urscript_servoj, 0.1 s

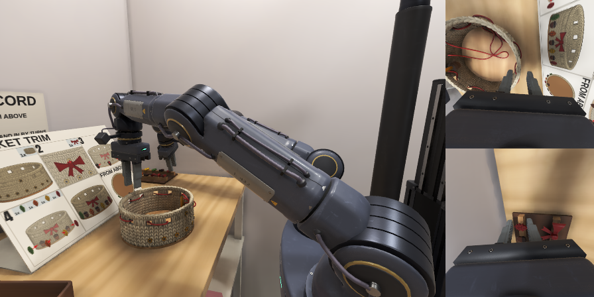R joints 4 65 -21 24 -21 83 -11, 675 -414 55, 0 -36 -93, -1 93 -36, 30. L joints -22 65 18 33 -33 93 -73, 613 -26 117, 0 0 -100, 96 -26 0, 30. Torso joints 402. Base. Camera 213 520 347, 22 -95 -20, -97 -23 1
servoj([0.0655, 1.1375, -0.3602, 0.4260, -0.3742, 1.4488, -0.1904]) # right
rq_move(186) # right
servoj([-0.3849, 1.1427, 0.3065, 0.5807, -0.5809, 1.6215, -1.2758]) # left
rq_move(186) # left
set_torso([0.402])
set_base([0.000, 0.000, 0.0000])

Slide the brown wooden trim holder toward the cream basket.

servoj([0.0712, 1.1342, -0.3605, 0.4350, -0.3737, 1.4413, -0.1899]) # right
set_base([0.000, 0.000, 0.0001])
